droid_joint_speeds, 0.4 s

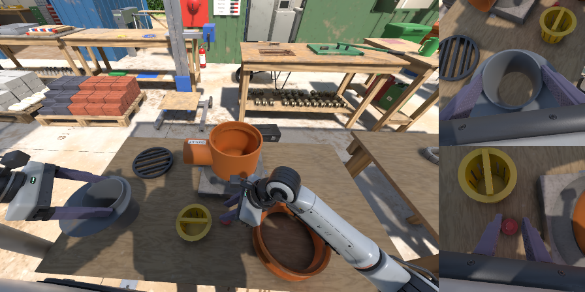R joints 28 22 -51 114 -133 86 -19, 370 20 82, 8 46 -88, 99 -16 0, 38. L joints -27 40 47 125 -94 95 -46, 324 378 184, 38 -46 -80, -76 -65 1, 108. Torso joints 401. Base. Camera 150 12 612, 70 10 -71, 14 -99 0

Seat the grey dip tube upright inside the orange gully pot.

[-0.14, 0.00, -0.04, -0.18, -0.11, -0.22, -0.16, 0.71, 0.49, 0.50, -0.43, -0.27, 0.16, -0.07, 0.18, 0.30, -0.001, 0.000, 0.000, 0.000]
